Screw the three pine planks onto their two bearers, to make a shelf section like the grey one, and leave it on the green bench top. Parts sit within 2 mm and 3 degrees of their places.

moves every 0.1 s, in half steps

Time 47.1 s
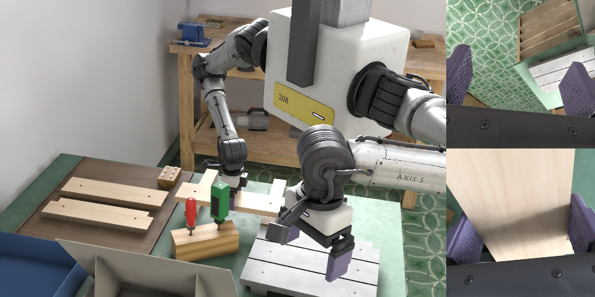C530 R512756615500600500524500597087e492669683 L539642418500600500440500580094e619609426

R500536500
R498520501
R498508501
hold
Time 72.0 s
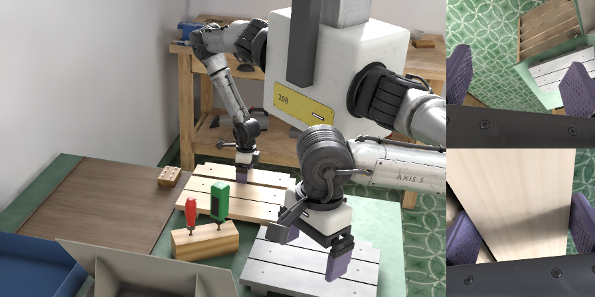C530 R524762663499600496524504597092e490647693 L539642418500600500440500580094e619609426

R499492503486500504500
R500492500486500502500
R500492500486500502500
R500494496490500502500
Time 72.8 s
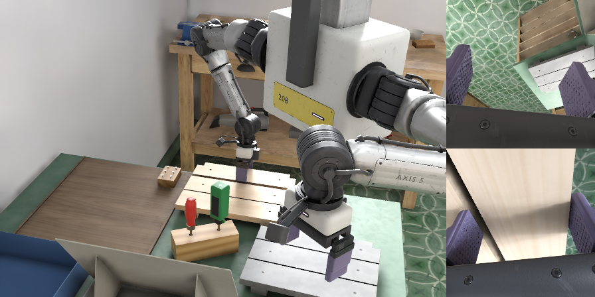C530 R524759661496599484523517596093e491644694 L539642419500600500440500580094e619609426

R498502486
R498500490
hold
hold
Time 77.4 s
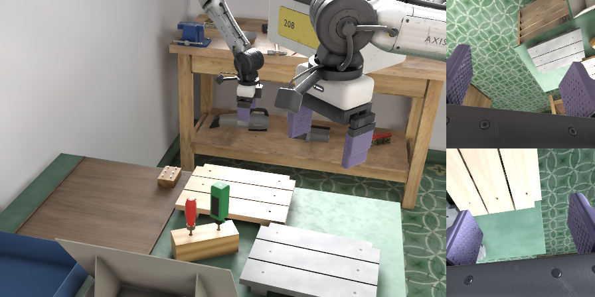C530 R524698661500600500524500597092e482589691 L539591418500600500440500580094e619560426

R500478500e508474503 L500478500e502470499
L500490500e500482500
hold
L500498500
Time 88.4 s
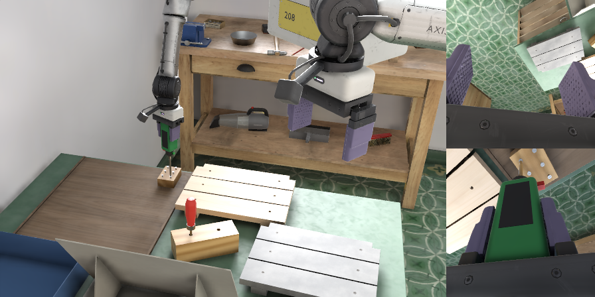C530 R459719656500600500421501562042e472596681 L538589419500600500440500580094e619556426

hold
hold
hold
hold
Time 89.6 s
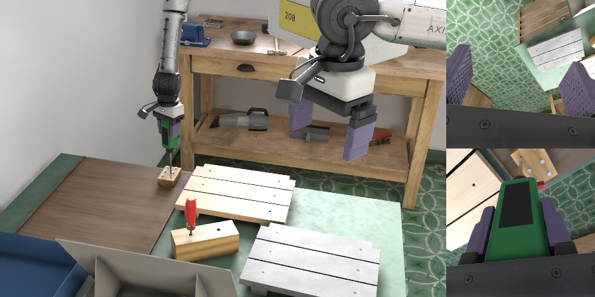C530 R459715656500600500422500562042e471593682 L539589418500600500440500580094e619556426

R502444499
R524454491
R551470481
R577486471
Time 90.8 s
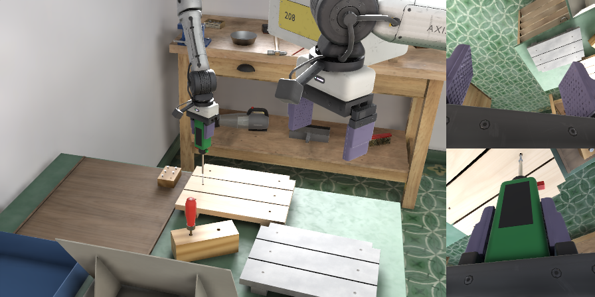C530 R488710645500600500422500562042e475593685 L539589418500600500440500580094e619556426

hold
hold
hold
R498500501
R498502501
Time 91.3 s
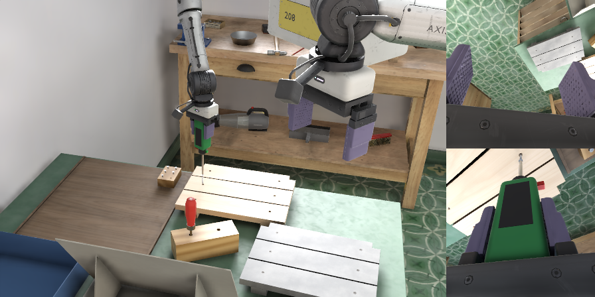C530 R487710645500600500422500562042e475594685 L539589418500600500440500580094e619556426

R498504501
R500506500
R500508500
R500508500
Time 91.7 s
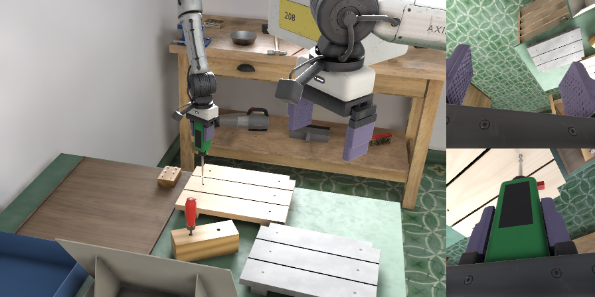C530 R487712645500600500421500562042e476595684 L539589418500600500440500580094e619556426

R500510500
R500510500e497510495
R500508500
R498506501
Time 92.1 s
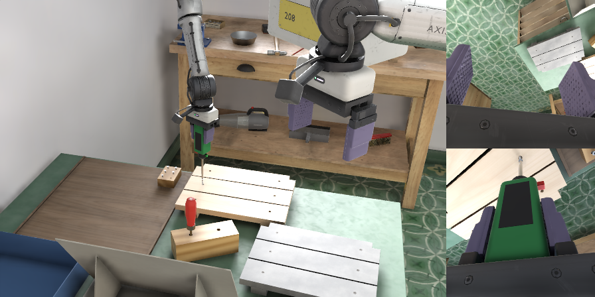C530 R487715645500600500422500562042e476597684 L539589418500600500440500580094e619556426

R501508502
R500508500
R499508498
R497508499
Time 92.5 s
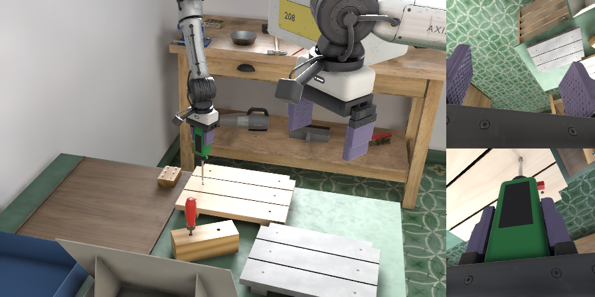C530 R487716645500600500421500562042e476599683 L538589418500600500440500580094e619556426

R500508500
hold
hold
hold
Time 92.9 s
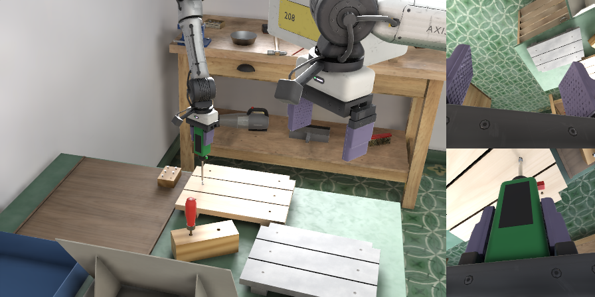C530 R487716645500600500421500562042e476599683 L538589419500600500440500580094e619556426

hold
hold
hold
hold
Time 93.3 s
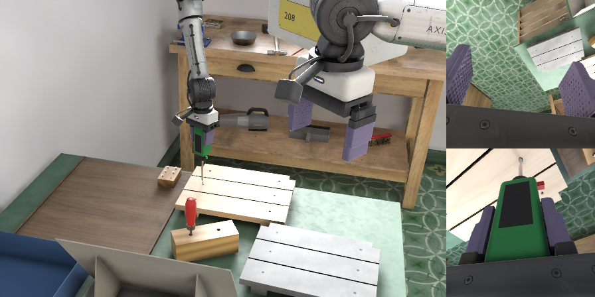C530 R487716645500600500421500562042e476599683 L538589419500600500440500580094e619556426

hold
R500506500
hold
R500500500
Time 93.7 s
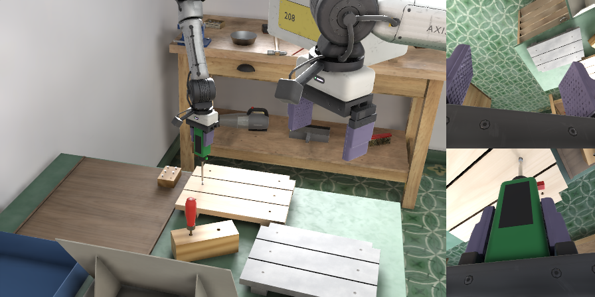C530 R487717645500600500421500562042e476599683 L538589418500600500440500580094e619556426

R501494502
R500490500
R497492497
R496498495
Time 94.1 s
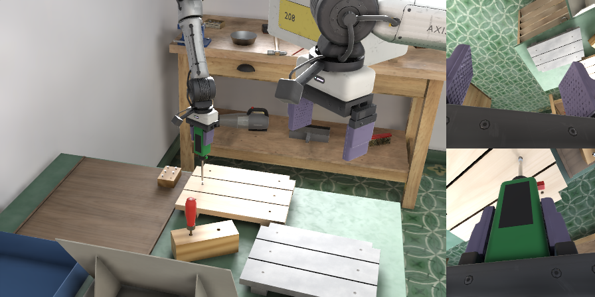C530 R487716645500600500422500562042e476599683 L539589418500600500440500580094e619556426

R497504497
R497506499
R500504500
R500506500
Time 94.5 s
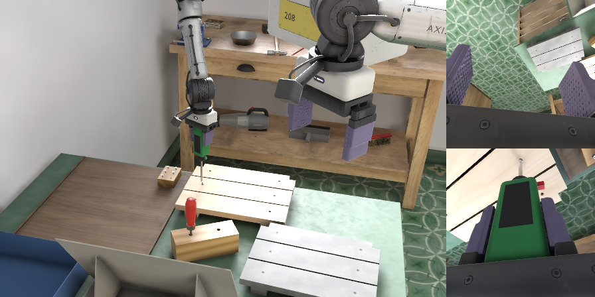C530 R486716645500600500421500562042e476599683 L538589418500600500440500580094e619556426

hold
hold
hold
hold
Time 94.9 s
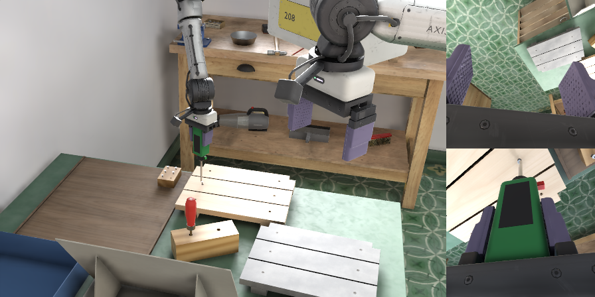C530 R486716645500600500422500562042e476599683 L538589419500600500440500580094e619556426

hold
hold
hold
hold
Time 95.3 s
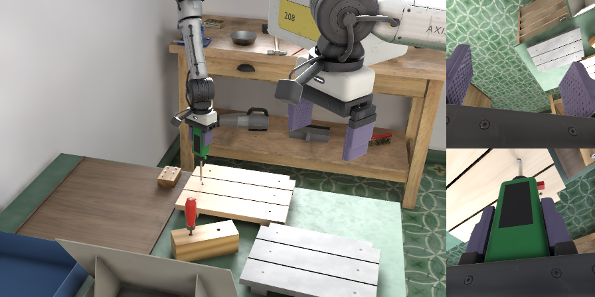C530 R486716645500600501422499562042e476599683 L538589419500600500440500580094e619556426

hold
R503500497
R503496497
R503496501
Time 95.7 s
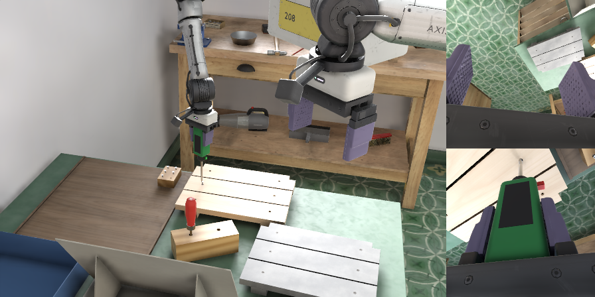C530 R487716644500600500422500562042e476599683 L539589418500600500440500580094e619556426

R502496504
R502500504
R500504500
R500506500
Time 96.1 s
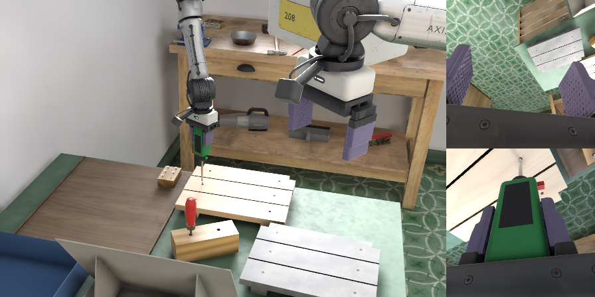C530 R487716645500600500422500562042e476599683 L538589418500600500440500580094e619556426

hold
R500504500
hold
hold
R500508500
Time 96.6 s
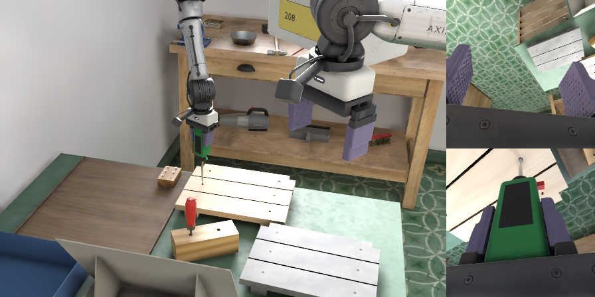C530 R487717645500600500422500562042e476599683 L539589418500600500440500580094e619556426

R501514502
R503516501
R502518499
R502518499
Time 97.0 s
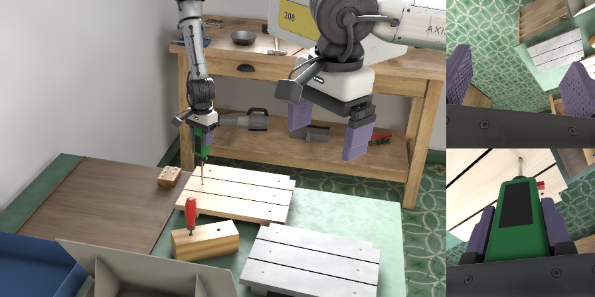C530 R487717645501600500421501562042e476599683 L538589419500600500440500580094e619556426

hold
R502520499
hold
hold
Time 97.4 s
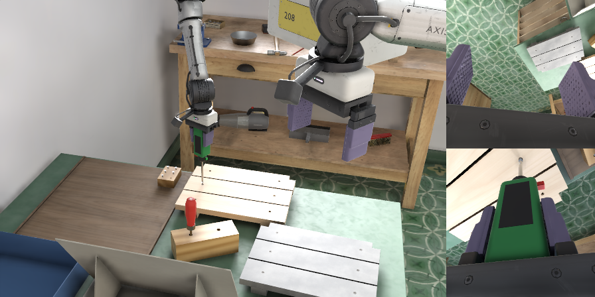C530 R487717645501600500421501562042e476600683 L538590419500600500440500580094e619556426

R502520499
hold
hold
R502520499
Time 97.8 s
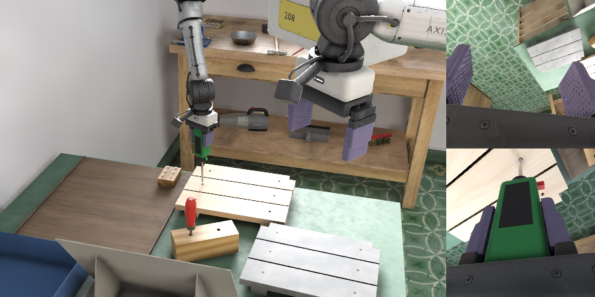C530 R487718645501600500421501561042e477600683 L538589419500600500440500580094e619556426

hold
hold
R502518499
R502518499
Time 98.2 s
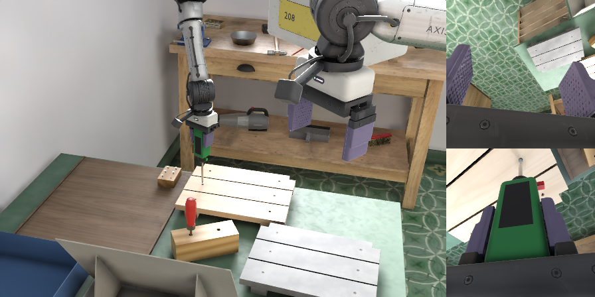C530 R487718645501600500421501561042e477600683 L538589419500600500440500580094e619556426

R502518499
R502518499
R502518499
R502518499
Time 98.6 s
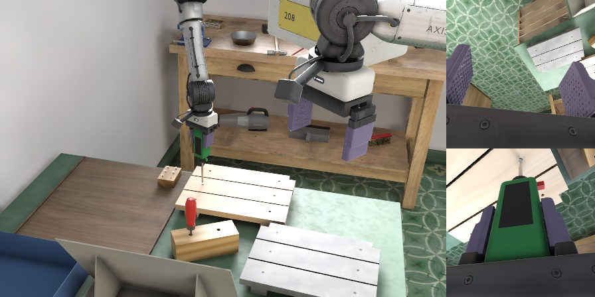C530 R487719645501600500421501561042e477601683 L538589419500600500440500580094e619556426

R502518499
R502518499
R502518499
R502518499
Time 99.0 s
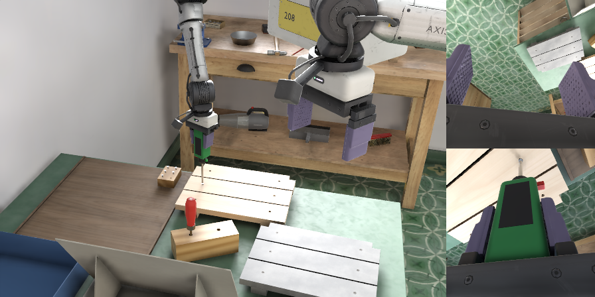C530 R487719645501600500421501561042e477601683 L538589419500600500440500580094e619556426

R500518500
R500518500
R502518499
R502518499
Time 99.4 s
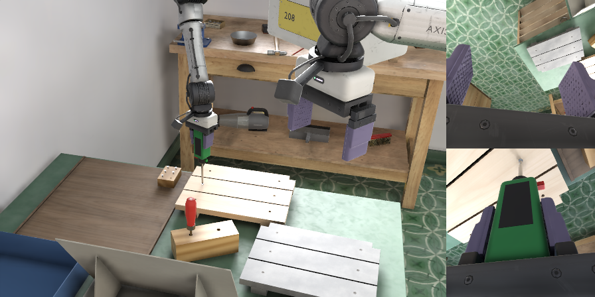C530 R487719645501600500421501561042e477601683 L538589419500600500440500580094e619556426

R502518499
hold
R502518499
hold
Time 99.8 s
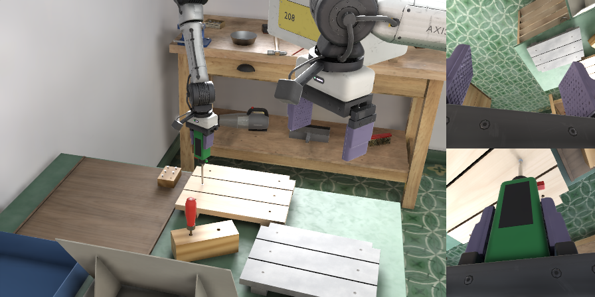C530 R487720645501600500421501561042e477602683 L538589419500600500440500580094e619556426

R500518500
hold
hold
hold
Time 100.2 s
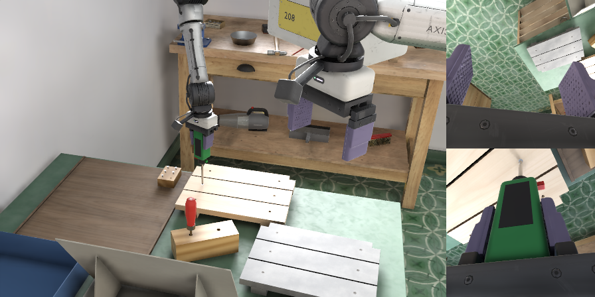C530 R487720645501600500421501561042e477602683 L538589419500600500440500580094e619556426

hold
hold
R502492499
R500466500
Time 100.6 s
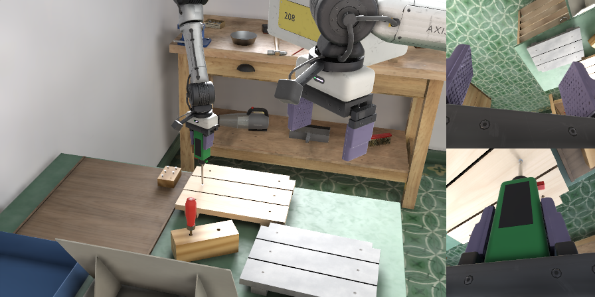C530 R487720645501600500421501561042e477601683 L538589419500600500440500580094e619556426

R488448508
R474448519
R454470534
R435490546
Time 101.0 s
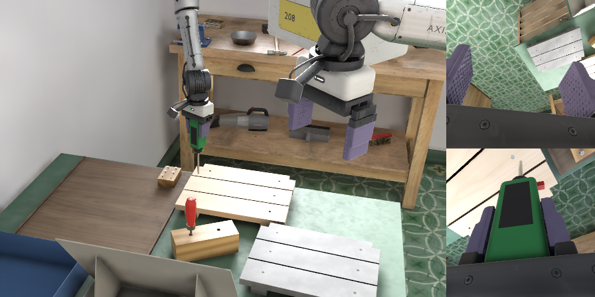C530 R482710649500600500422500562042e473591684 L539589418500600500440500580094e619556426

R423500553
R423502553
R430508548
R438514542
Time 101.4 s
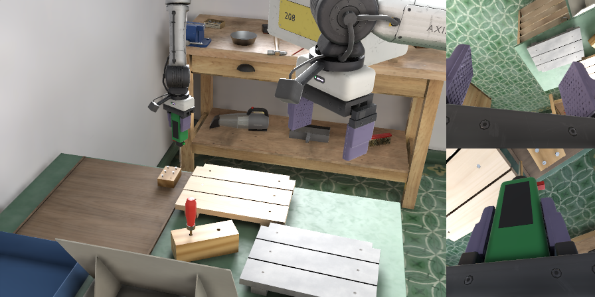C530 R466711660500600500422500562042e471587684 L539589418500600500440500580094e619556426

R462522527
R483526510
R496520502
R500508500
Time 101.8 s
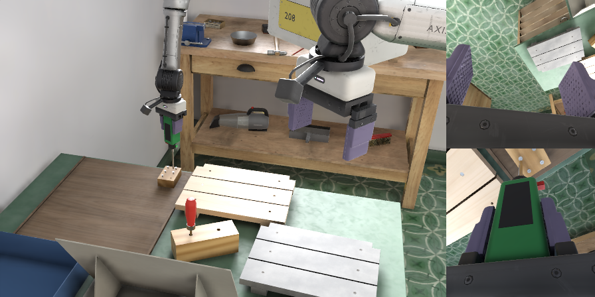C530 R461716663500600500422500562042e471591682 L539589418500600500440500580094e619556426

R499500503
hold
hold
hold
R499504498
